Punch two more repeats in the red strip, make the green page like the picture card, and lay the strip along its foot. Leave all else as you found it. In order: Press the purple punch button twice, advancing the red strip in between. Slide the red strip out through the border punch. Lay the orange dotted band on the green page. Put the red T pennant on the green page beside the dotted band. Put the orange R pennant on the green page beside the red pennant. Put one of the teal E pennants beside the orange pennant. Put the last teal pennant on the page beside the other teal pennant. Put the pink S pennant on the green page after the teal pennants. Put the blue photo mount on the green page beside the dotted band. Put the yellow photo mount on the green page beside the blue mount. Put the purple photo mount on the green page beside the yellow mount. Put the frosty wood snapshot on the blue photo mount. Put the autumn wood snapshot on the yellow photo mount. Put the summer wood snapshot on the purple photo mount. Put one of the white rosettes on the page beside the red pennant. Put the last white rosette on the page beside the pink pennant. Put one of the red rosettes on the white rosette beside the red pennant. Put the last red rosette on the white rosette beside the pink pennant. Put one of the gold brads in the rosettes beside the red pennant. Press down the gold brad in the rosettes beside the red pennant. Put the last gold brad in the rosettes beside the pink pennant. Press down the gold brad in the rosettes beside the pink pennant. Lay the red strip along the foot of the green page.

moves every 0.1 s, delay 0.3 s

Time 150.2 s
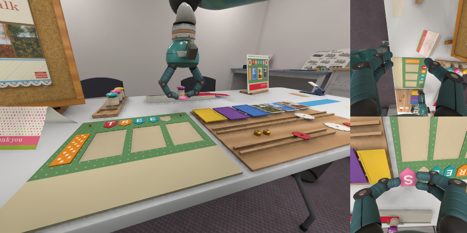C524 R502523337499600499404499473028t500476629i512521630m488521631e577457318 L409471281500600500474500597067t500543646i512459646m488459646e371429220 E486524

R496519502
R499513500e499503500
R500509500501500501500
R500506500
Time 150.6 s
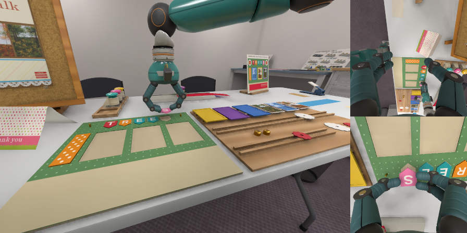C524 R491535340499600499404499474028t500476629i512521630m488521631e564465321 L409471281500600500474500597067t500543646i512459646m488459646e371429220 E486524

hold
R501501500
hold
hold
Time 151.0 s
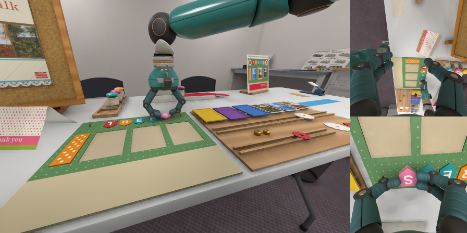C524 R491538340499600500404499474028t500476629i512521630m488521631e563466321 L409471281500600500474500597067t500543646i512459646m488459646e371429220 E486524

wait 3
R500502500500499500500
R500504499
R499504499500499500500
R499503500
R500502500
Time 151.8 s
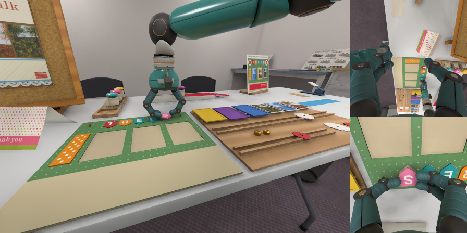C524 R491538340498600500404499473028t500476629i512521630m488521631e563466321 L409471281500600500474500597067t500543646i512459646m488459646e371429220 E486524

hold
hold
hold
hold
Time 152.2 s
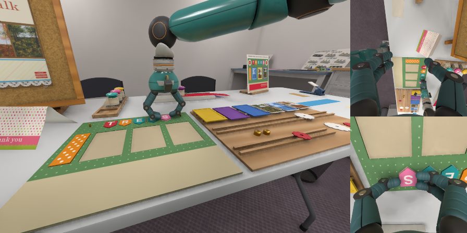C524 R491540339498600500404499472028t500476629i512521630m488521631e563467321 L409471281500600500474500597067t500543646i512459646m488459646e371429220 E486524

Rt500501500i500499500m500499500
Rt500499500i500499500m500499500
Rt500498500i500502500m500502500
Rt500497500i500503500m500503500
Rt500498500m500504500
Ri500502500
hold
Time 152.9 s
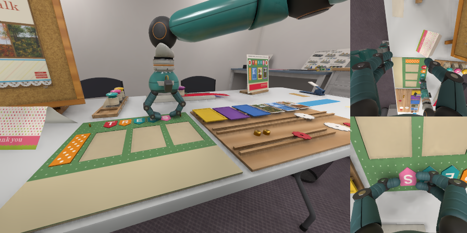C524 R491540339498600500404499472029t500475630i512522630m488522631e563467321 L409471281500600500474500597067t500543646i512459646m488459646e371429220 E486524

hold
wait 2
R501491500500501500500t500491501i500508500m500508500
R503481501499504500500t500485508i500516512m500516512
R513467503499514500500t500478515i500519515m500519515
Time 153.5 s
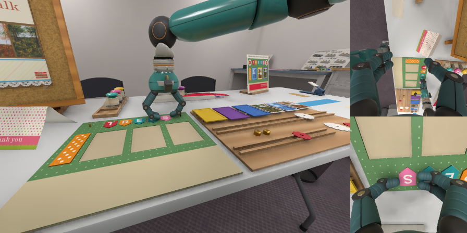C524 R491540339499600500404499472033t500474629i512524631m488525631e563467321 L409471281500600500474500597067t500543646i512459646m488459646e371429220 E486524

R526459504500524500500t500477513i500522512m500521512
R543464507500530499500t500475507i500525505m500524505
R556476509500533499500t500482503i500517502m500516502e549481487
R563488510499534500500t500489500i500513500m500513500e551485483
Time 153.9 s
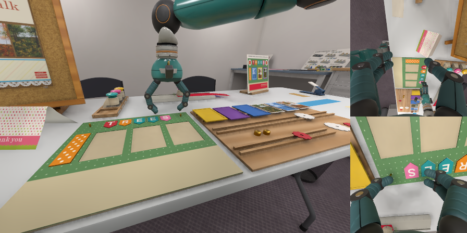C524 R495529340498600500401498486070t500455641i512542643m488543644e566463321 L409471281500600500474500597067t500543646i512459646m488459646e371429219 E486524

R564496511499533500500m500506500
R566499511499534499500i500503500
R566500511500534499500
R565501511500533499500
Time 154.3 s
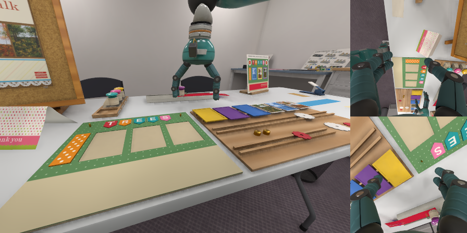C524 R519520344498600501406498535113t500434646i512564646m488564647e586455316 L409471281500600500474500597067t500543646i512459646m488459646e371429219 E486524

R565503510500533500500e534493473
R561508510500532500500e528493475
R558514510499531499500
R541519507499524499500
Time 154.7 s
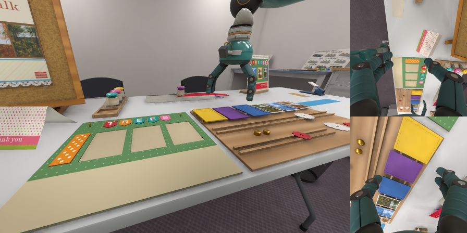C524 R548521349499600501435499576116t500433645i512566646m488566647e605453305 L409471281500600500474500597067t500543646i512459646m488459646e371429220 E486524

R523520504500516500500
R510516501
R503511500500502499500
R500507500
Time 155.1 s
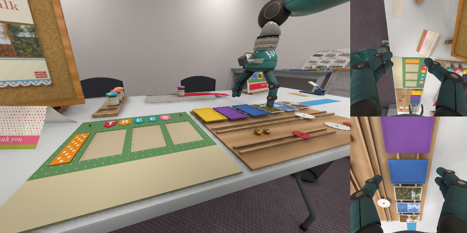C524 R569527353499600500470500595116t500433645i512566646m488566647e615452296 L409470281500600500474500597067t500543646i512459646m488459646e371429220 E486524

R500505500
R500503500
hold
hold
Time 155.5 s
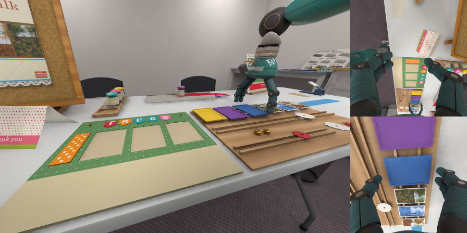C524 R570531353500600500474500597116t500433645i512566646m488566647e615454296 L409471281500600500474500597067t500543646i512459646m488459646e371429220 E486524

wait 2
R498500500501500500500
R497502500
R497503499501500501500
R498505499
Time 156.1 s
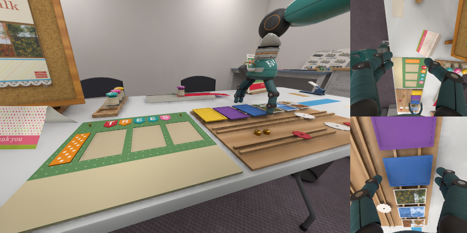C524 R570532353500600500474500597116t500433645i512566646m488566647e615454296 L409471281500600500474500597067t500543646i512459646m488459646e371429220 E486524

R499505500
R499506501
R500506500
R501506500
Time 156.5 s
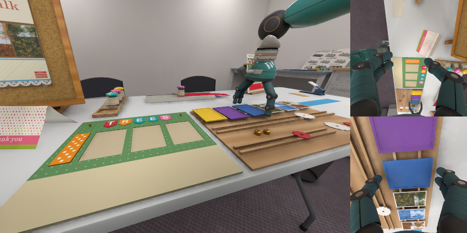C524 R569533353499600502474498596116t500433645i512566646m488566647e615454296 L409471281500600500474500597067t500543646i512459646m488459646e371429220 E486524

R501505500
R500503500
R500500500
hold
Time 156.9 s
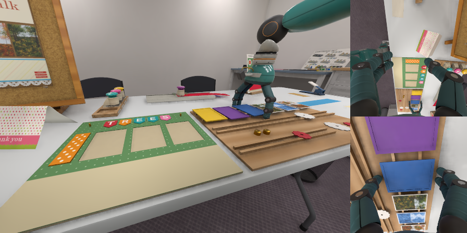C524 R569536353499600502474498597116t500433645i512566646m488566647e615455297 L409471281500600500474500597067t500543646i512459646m488459646e371429220 E486524

Rt500501500
hold
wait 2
R500500500t500507501i500494500m500494500
Rt500513500i500488500m500488500
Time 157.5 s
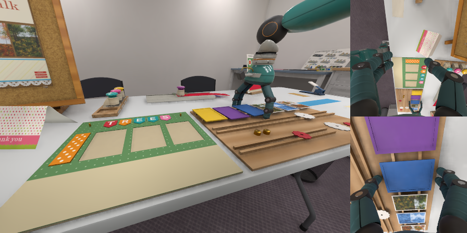C524 R569536353499600502474498597116t500433645i512566646m488566647e615455297 L409471281500600500474500597067t500543646i512459646m488459646e371429220 E486524

Ri500489500m500489500
Rt500502501i500499501m500500501
Rt500500501i500500501m500501501
Rt500502501i500498501m500499501
Rm500498500
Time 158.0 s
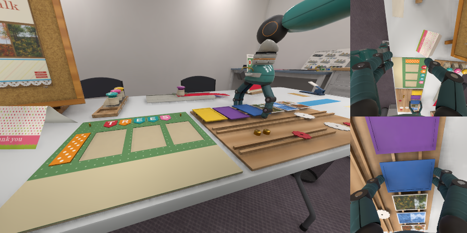C524 R569536353499600502474498597101t500440645i512558646m488558647e615455297 L409471281500600500474500597067t500543646i512459646m488459646e371429220 E486524

Ri500498500
Rm500497500
R500499500i500498500
R500493500t500503500
R498485499
R491475496
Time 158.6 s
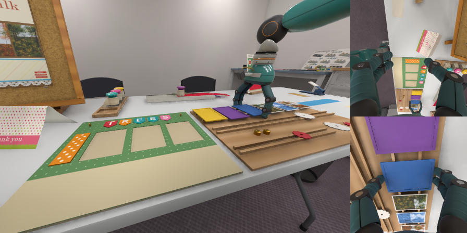C524 R569536353499600502474498596102t500440646i512558647m488559647e615455297 L409471281500600500474500597067t500543646i512459646m488459646e371429220 E486524

R480470492
R463471485
R449479479
R442489476e477498520
